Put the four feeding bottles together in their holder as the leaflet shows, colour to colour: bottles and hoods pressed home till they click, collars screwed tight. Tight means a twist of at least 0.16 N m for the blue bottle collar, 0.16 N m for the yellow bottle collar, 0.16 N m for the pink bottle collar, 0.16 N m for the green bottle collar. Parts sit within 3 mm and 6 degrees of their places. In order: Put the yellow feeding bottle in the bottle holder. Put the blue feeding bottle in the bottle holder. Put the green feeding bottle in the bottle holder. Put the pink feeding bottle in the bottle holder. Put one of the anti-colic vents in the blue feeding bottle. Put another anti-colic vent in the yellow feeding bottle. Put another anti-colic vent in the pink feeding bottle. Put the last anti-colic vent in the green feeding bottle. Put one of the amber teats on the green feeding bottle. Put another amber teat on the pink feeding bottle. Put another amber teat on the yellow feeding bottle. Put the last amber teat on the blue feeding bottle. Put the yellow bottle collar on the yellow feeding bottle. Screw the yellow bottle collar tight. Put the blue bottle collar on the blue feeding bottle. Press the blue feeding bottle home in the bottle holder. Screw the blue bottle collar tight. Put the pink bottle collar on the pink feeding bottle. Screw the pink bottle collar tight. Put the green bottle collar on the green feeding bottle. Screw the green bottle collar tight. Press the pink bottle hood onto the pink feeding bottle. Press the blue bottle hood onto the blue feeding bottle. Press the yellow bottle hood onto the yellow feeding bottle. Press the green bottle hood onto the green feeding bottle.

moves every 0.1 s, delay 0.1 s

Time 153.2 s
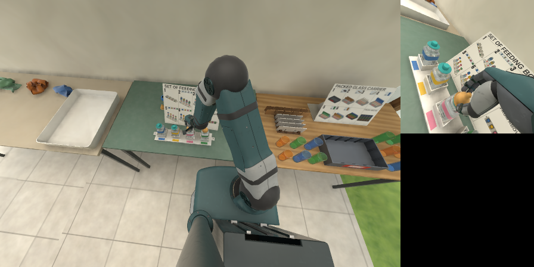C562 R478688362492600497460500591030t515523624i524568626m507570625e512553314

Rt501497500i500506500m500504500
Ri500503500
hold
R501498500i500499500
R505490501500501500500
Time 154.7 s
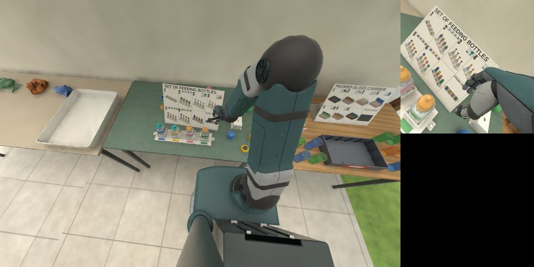C562 R523672367491600500499500600041t515519624i524574626m507575625e535539305

R535498495500509499500
R520499497
hold
hold
hold
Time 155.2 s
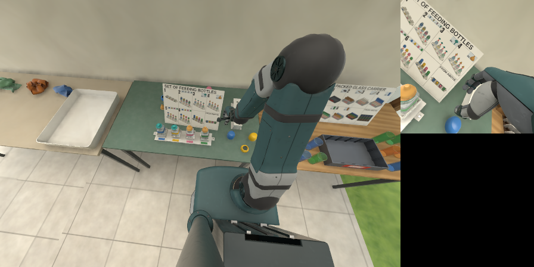C562 R535671365492600501509500600041t515519624i524574626m507575625e542537303

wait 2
B500500502
B500500507
B500500515
B500500524
B500500532
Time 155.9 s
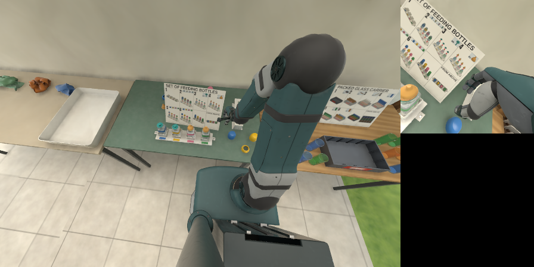C562 R536671365492600501509500600041t515519624i524574626m507575625e542537303

R499500500 B500500539
B500500547
B500500554
B500500560
B500500565
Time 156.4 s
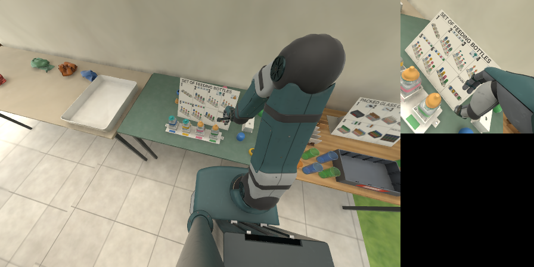C562 R535671365492600501509500600041t515519624i524574626m507575625e542537303

B500500570
R499500500500500500500 B500500574
B500500578
B500500581
B500500583
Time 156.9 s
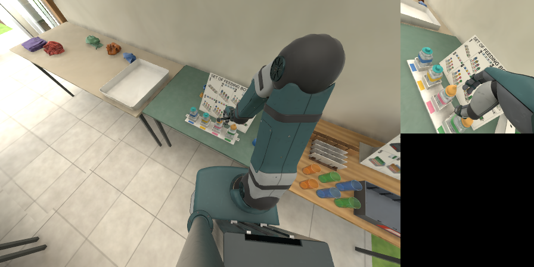C562 R535671365492600501509500600041t515519624i524574626m507575625e542537303

B500500585
B500500586
B500500585
B500500584
B500500582
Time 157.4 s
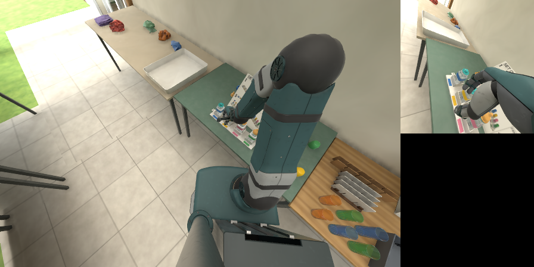C562 R535671365492600501509500600041t515519624i524574626m507575625e542537303

B500500580
B500500577
B500500573
B500500568
B500500562
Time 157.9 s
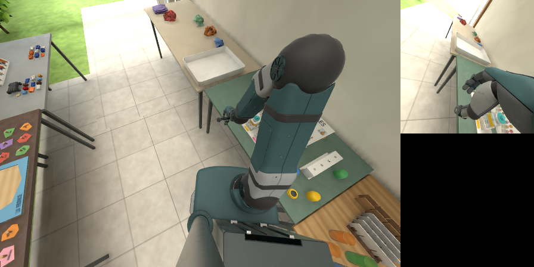C562 R535671365492600501509500600041t515519624i524574626m507575625e542537303

B500500557
B500500550
B500500543
R501500500 B500500536
B500500528
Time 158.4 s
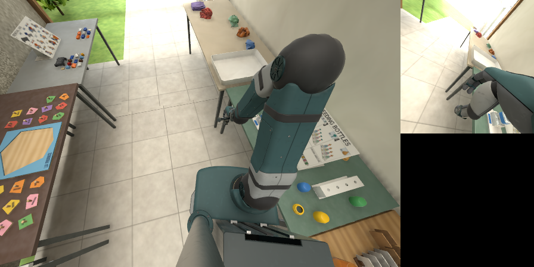C562 R535671365492600501509500600041t515519624i524574626m507575625e542537303

B500500520
B500500512
R501500500 B501500504
B506500500
B516500499
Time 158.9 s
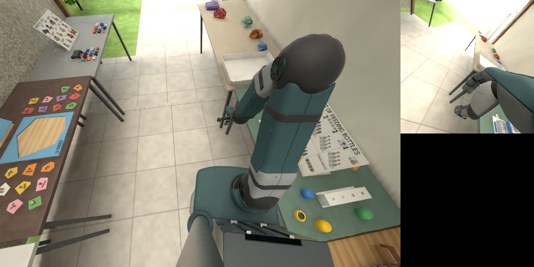C562 R536671365492600501509500600041t515519624i524574626m507575625e542537303

B527500500
B537500500
B546500499
B553500499
B559500500
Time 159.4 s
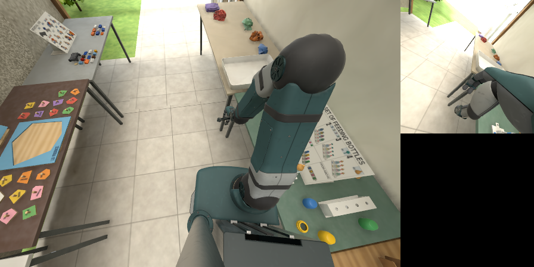C562 R536671365492600501509500600041t515519624i524574626m507575625e542537303

B564500500
B567500500
B569500500
B570500500
B568500500
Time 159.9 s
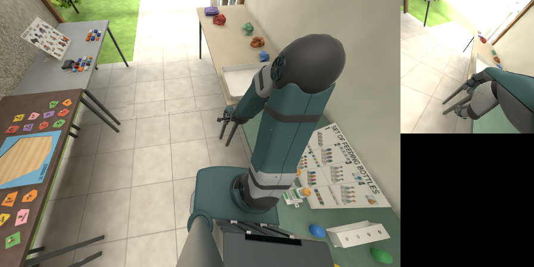C562 R536671365492600501509500600041t515519624i524574626m507575625e542537303

B565500500
B560500500
B554500500
B547500500
B538500500
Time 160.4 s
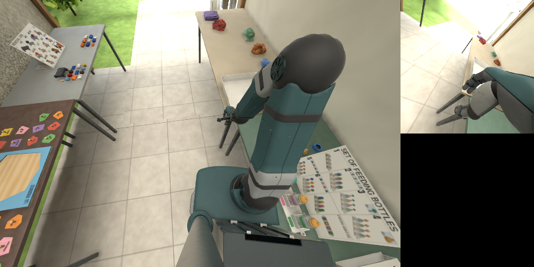C562 R536671365492600501509500600041t515519624i524574626m507575625e542537302

B529500500
B518500500
B508500500
B503500497
B503500490
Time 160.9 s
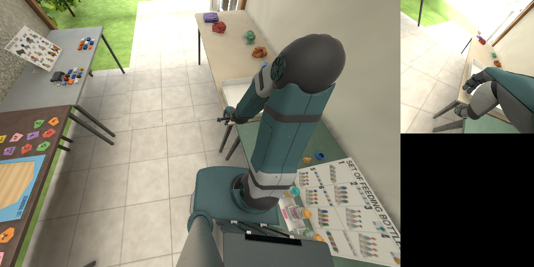C562 R536671365492600501509500600041t515519624i524574626m507575625e542537302

B505500481
B508500473
R501500500 B510500466
B512500458
B514499451
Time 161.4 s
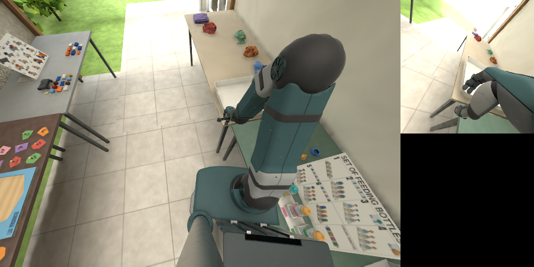C562 R536671365492600501509500600041t515519624i524574626m507575625e542537303

B517499444
B519499439
R501500501500501500500 B520499434
R501500500 B522499428
B523498424
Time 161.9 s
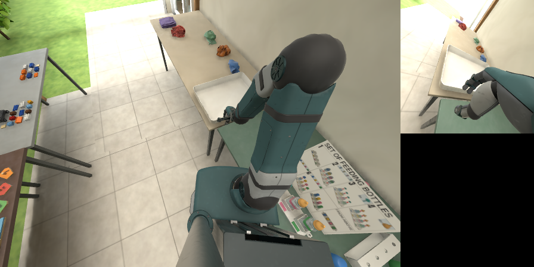C562 R536671365492600501509500600041t515519624i524574626m507575625e542537303

R501500500500500500500 B524498421
B525498418
B526498417
B526498415
B526498415
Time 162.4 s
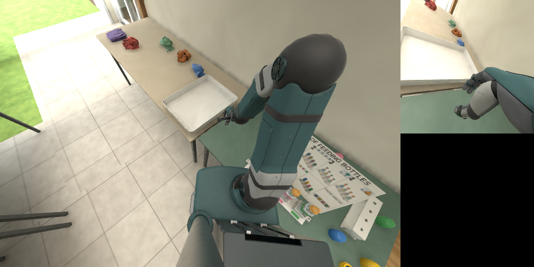C562 R536671365492600501510500600041t515519624i524574626m507575625e542537303

B526498415
B525498416
B524498418
R500500500 B524498421
B523498425
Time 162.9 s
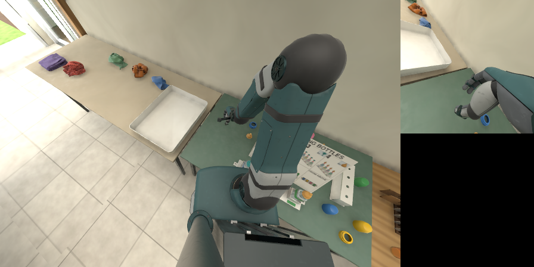C562 R536671365492600501510500600041t515519624i524574626m507575625e542537302

B522498428
B520498434
B519499440
B517499446
B515499451
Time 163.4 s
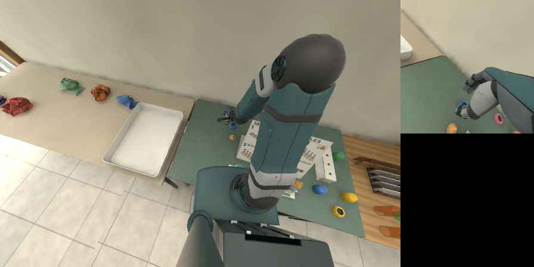C562 R536671365492600501510500600041t515519624i524574626m507575625e542537303

B513499457
B510499465
B508499473
R499500499 B506499481
B503499489
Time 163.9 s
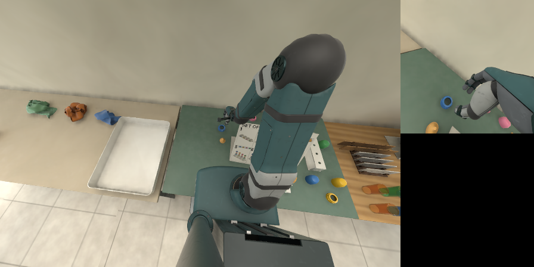C562 R536671365492600501510500600041t515519624i524574626m507575625e542537303

R499500500
hold
hold
hold
R511502510500502499500 B500500500
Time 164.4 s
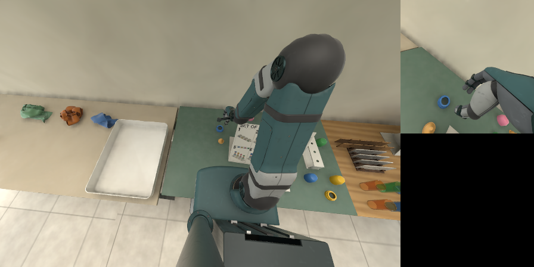C562 R536671365491600501509500600041t515519624i524574626m507575625e542537303

R522504519500504499500
R536506529500506498500
R549508535499508498500
R557509536499509497500
R560509533500509497500
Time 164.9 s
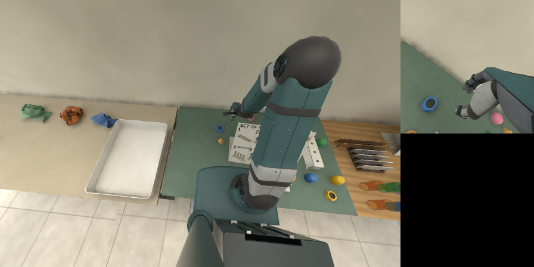C562 R549674377494600501518500598041t515519624i524574626m507575625e547542309

R563509528500509497500
R566509525500508497500
R568509521500508497500
R569510517500508497500
R569510513500508497500
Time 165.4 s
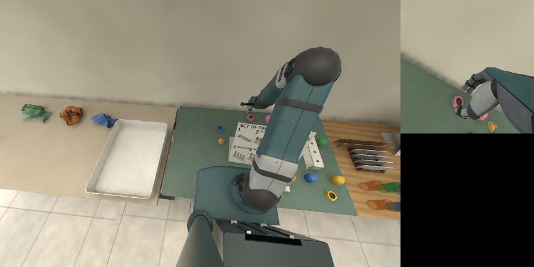C562 R578678391498600500532500595041t515519624i524574626m507575625e561552318

R570510510499508497500
R570511506499508497500
R570513503500508497500
R569515499500508497500
R569517496499507497500
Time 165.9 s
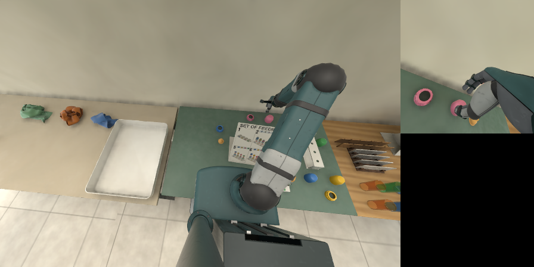C562 R617685397502600498546500589041t515519624i524574626m507575625e578564322

R567521493499507498500
R564525490499507498500
R554531490500505498500
R542535491500504498500
R525534493
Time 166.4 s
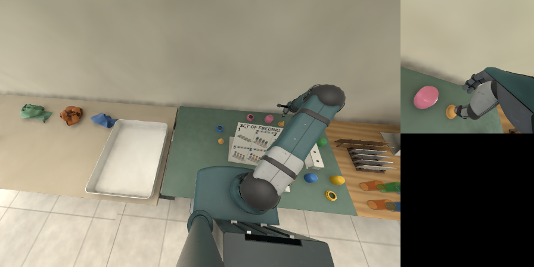C562 R649697394505600495557501582041t515519624i524574626m507575625e593582322

R511528496
R502517498501500499500
hold
hold
hold
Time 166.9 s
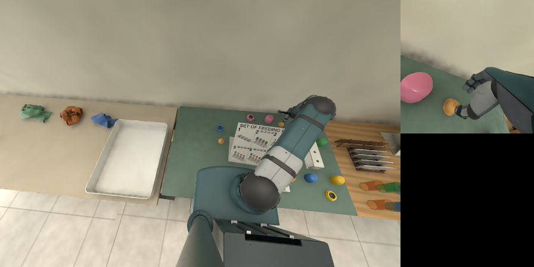C562 R656708393506600496559500581041t515519624i524574626m507575625e598593323

R499506496
R498513493500501500500
R499520494
R500522497t500505500i500494500m499495500
R500520499
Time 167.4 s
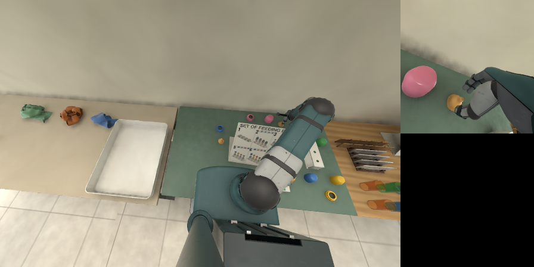C562 R655713391506600496559500581041t515519624i524574626m507575625e599596323

R500515500t500505500i500493499m500495500
R500509500t500504500i500493499m500495500
R500504500t500504500i500494500m500495500
Rt500499500i499500500m500495500
Rt500504499i499499499m500499499
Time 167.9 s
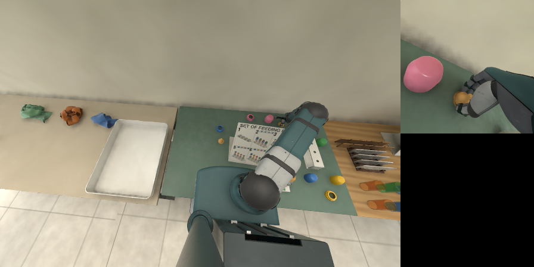C562 R656720391506600496559500581028t515524625i524566626m506568625e599601324

Rt500510498i499497499m500498499
Rt501512498i500496499
Rt501509498
R500501500t501509498m500496499
hold
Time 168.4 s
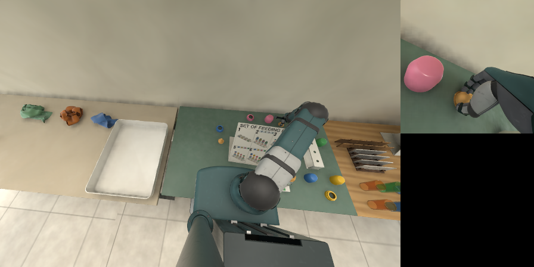C562 R656720390506600496559500581027t515525624i524566625m506568625e599601324

R500497500i499495499e500497500
R500491500t501510498m500495498e500491500
R500483500t501511498e500483500
R500476500e500477500
R500472500e499473500
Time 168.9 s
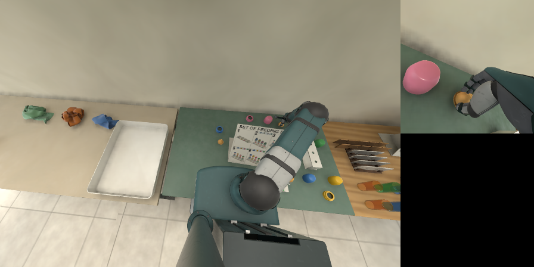C562 R655720390506600496559500581027t515525624i524566625m507568625e599602324

R500475500e500475500
R500477500e500477500
R500478500e500478500
R500479500e500479500
R499479500e500479500
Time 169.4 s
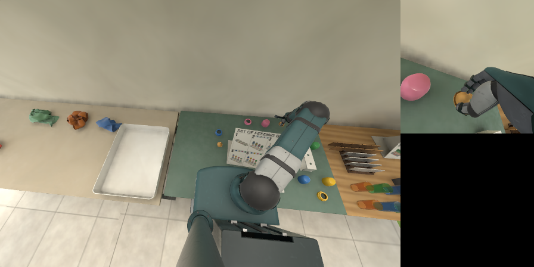C562 R655719390506600496559500581027t515525624i524566625m507568625e599601324

R500479500e500479500
R500478500e500479500
R500482500e500482500
R500482500e500482500
R500483500e500483501
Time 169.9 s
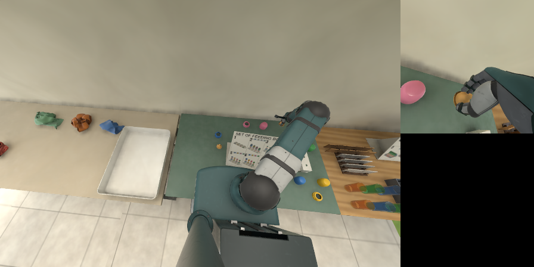C562 R655718390506600496559500581027t515525624i524566625m507568625e599601324

R500487500e501487501
hold
hold
hold
hold
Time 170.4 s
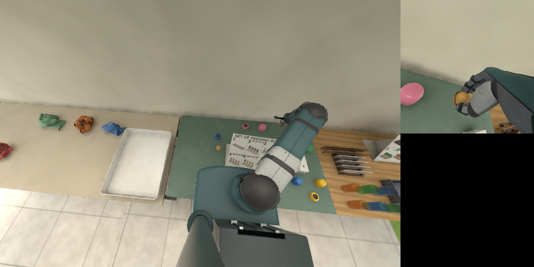C562 R655721390506600496559500581027t515525624i524566625m507568625e599602324

hold
R504487500
R511476500500501500500
R527476499500503500500
R541484498500505500500
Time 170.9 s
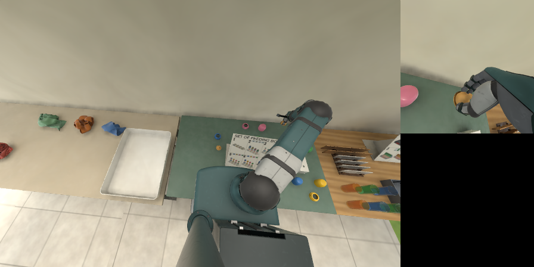C562 R659714390506600496560500580027t515525624i524566625m507568625e600598323

R541494498500505500500
R532499498500504500500
R517500498
hold
hold
